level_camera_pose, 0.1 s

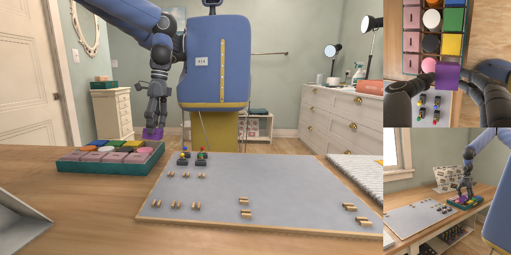R -144 194 740, -15 98 -13, 13 15 98, 49, tips 0 -36 176, 15 36 178, -15 35 178. Base. Camera 1059, -1 26 97, 100 2 0
R464548435485598487513515598049t500500500i500500500m500500500 B500500500

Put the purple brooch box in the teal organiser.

R462550436484598488513515598034t500522494i500483496m500482496
